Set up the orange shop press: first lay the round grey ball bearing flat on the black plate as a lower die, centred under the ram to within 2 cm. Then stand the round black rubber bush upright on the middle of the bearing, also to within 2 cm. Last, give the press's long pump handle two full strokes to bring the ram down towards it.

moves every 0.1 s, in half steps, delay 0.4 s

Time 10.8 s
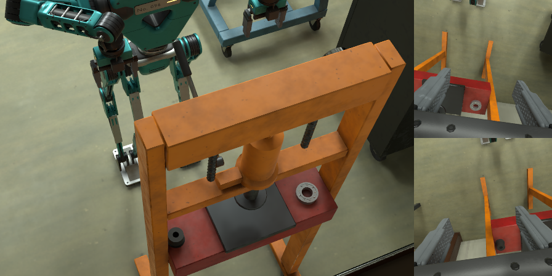C560 R455862506500600500593500538094e392827538 L560855549500600500592500538094e581825615

hold
L502508499496496505500
L506518498491490512500
L512530499486484518500
L514540499481478525500
L516546498477474533500
L516550495475472537500
L516552495477472538500
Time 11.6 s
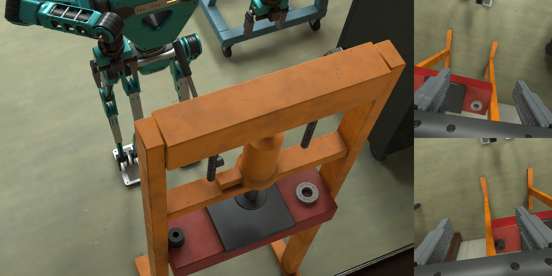C560 R455862506500600500593500538094e392827538 L561858549494600495590507543094e583827617

L516550495478472540500
L518548494476472541500
L518548494476472541500
L518546494479472542500
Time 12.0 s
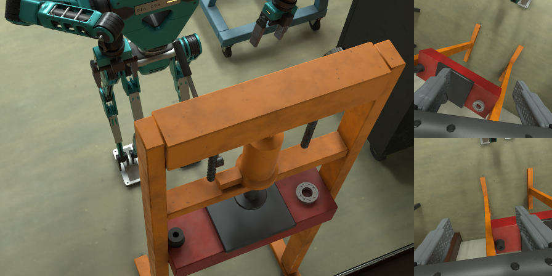C560 R456862506500600500593500538094e392827538 L564868548473593476575537556094e593839628

L517544492479474542500
L517544492479474542500
L518544491479474542500
L519542488480472543500
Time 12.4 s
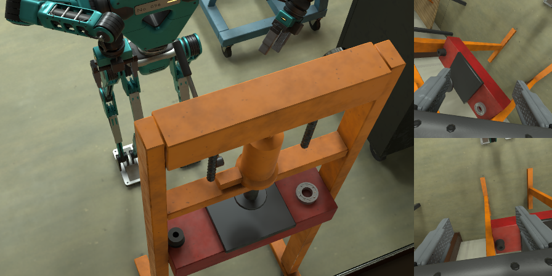C560 R456862506500600500593500538094e392827538 L568879547454575453545566560094e600859641

L519542485480472543500
L521542481482470542500e477558536
L521542478484470541500e479542529
L520542474485468539500e482540519
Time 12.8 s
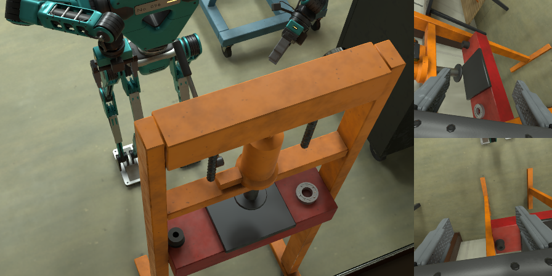C560 R456862506500600500593500538094e392827538 L572889545445549432509584553094e600880651

L522542470486466541500e483544511
L524542466488466540500
L525544460492464539500
L526544455495462539500
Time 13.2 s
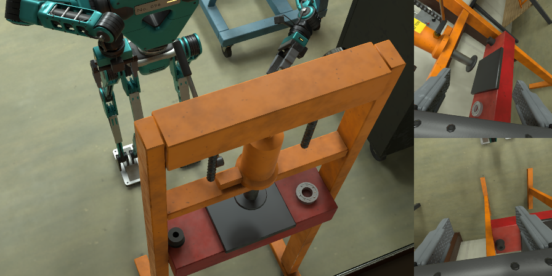C560 R455862506500600500593500538094e392827538 L576898540451521415470587539094e596894659

L524544449497460538500
L526542442498460537500
L526542436501460537500
L524544430505462539500
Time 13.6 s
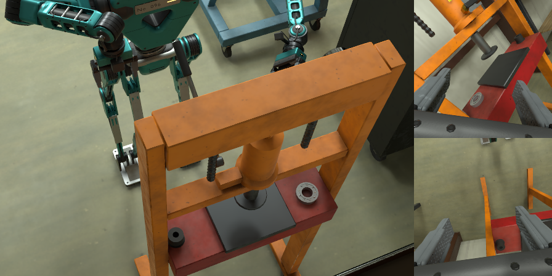C560 R456862506500600500593500538094e392827538 L581908532472502404437575520094e592904659

L523544426508462539500
L523542422512464539500e496538407
L520542418514466540500e487540399
L516540417515468539500e481532394
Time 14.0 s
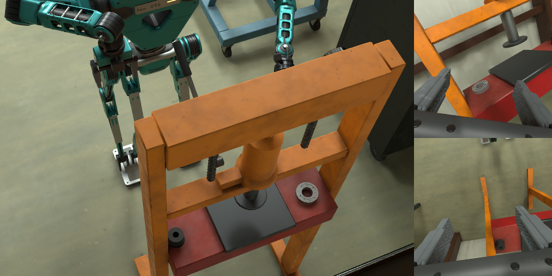C560 R456862506500600500593500538094e392827538 L587918519502498400415553497094e591917649

L516536417517470538500e475522390
L514532423517474535500e473514397
L511528436516478531500
L509520447514480525500
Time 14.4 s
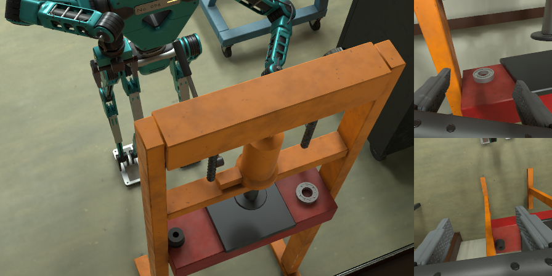C560 R456862506500600500593500538094e392827538 L591928501527512405406526477094e589925629

L508516458510484520500
L506514465508488514500
L505512474507488512500
L504506482505492509500
